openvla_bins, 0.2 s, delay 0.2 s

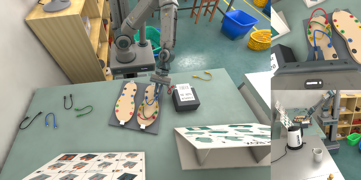R 124 29 761, -18 94 30, -92 -27 29, 9. Camera 1516, -8 -57 -82

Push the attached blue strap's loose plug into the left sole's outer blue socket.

128 130 131 128 128 128 1
